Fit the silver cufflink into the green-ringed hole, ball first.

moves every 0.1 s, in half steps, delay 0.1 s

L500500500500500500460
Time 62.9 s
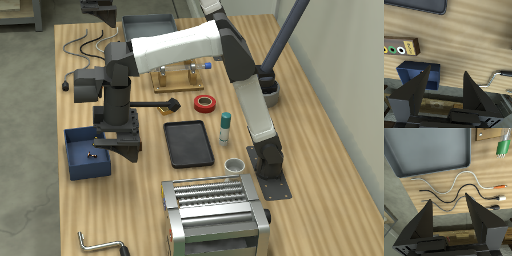C540 R452752671501600498517498402075 L479753527499600502519502402075

L505500499500520491460
L511500497501552478460
L493506496499586474461
L460518498495612476500
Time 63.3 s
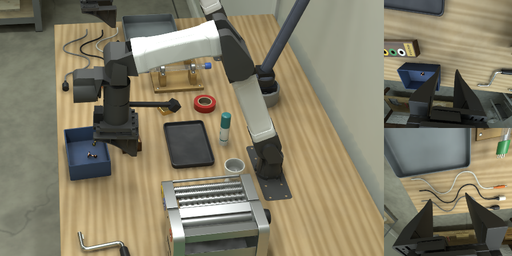C540 R452752671501600498517498402075 L479753527502600503511502401033

L443528502492626482500
L439528502488630484500
L443524500486628485500
L445520499482628483500
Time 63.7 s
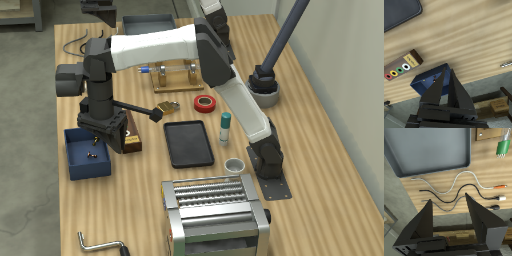C540 R452752671501600498517498402075 L471756530508600498460501408013

L445518499479626481500
L444518501478624478500
L446520506476616477500
L447520511477604475500
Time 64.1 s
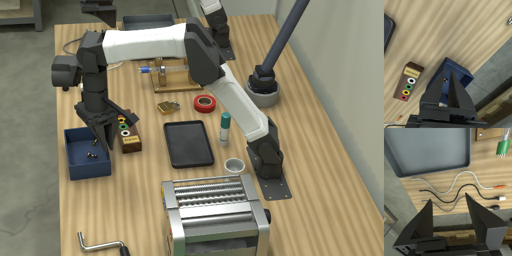C540 R452752671501600498517498402075 L463759532509599486418499443013

L456520516480582479500
L468520516484558484500
L480518511
L490514506493520492500
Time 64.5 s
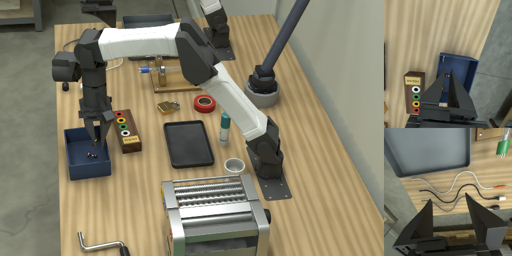C540 R452752671501600498517498402075 L458762536509597476403503476013

L493510501494510494500
hold
hold
hold
L497510498498504496500
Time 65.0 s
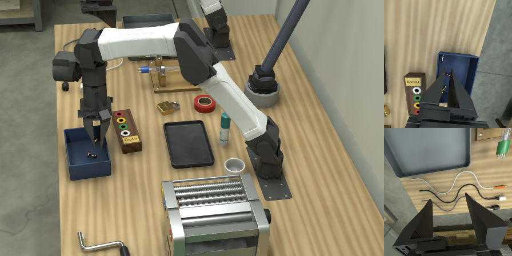C540 R452752671501600498517498402075 L457762537509596475402504480013

L500518504511502493500
L504528514527502490500
L505536519541500489500
L506542522551496488500
L504542516554494490500
L504544514554492490500
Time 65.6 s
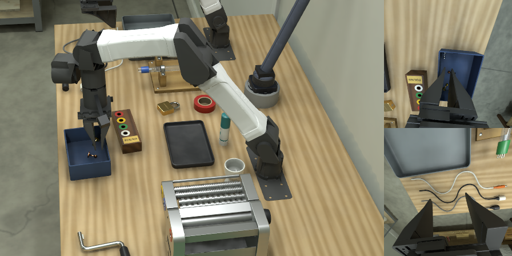C540 R452752671501600498517498402075 L458765538512599488403509480013

L512550516552494486500
L521556516551494483500
L524558514545496482500
L526554508539496483500
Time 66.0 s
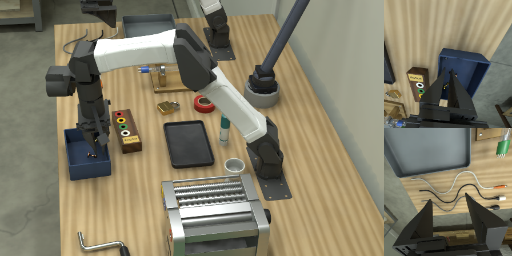C540 R452752671501600498517498402075 L459768537515599507404516477013

L522548501530496485500
L518542497521496487500
L514536496
L513532498
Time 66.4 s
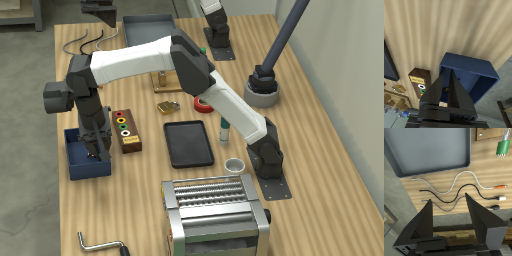C540 R452752671501600498517498402075 L461772536519596520406523477013

L512530500508500491500
hold
L510526503
hold
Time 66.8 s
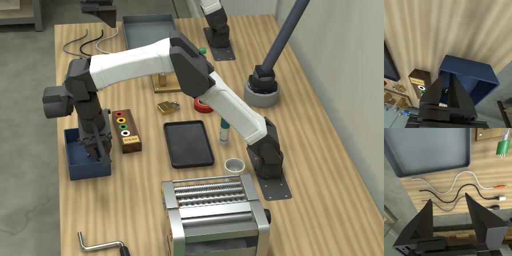C540 R452752671501600498517498402075 L462772536520596522406525477013

L508522502
L499518502505500496500
L491516504504500500500
L490516510504502500500
L490516517504504500500
